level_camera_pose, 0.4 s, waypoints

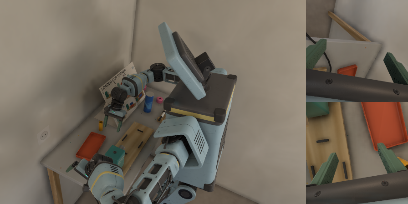R -97 1003 1009, -11 94 -33, -94 1 35, 75. L -198 986 649, -51 83 20, -80 -55 24, 110. Base. Camera 1135, 9 61 79, 99 -14 0
R476751502489594467406501535075 L451747412449583520420445524110 B500500500

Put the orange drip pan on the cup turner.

R476751502489594467406501535110
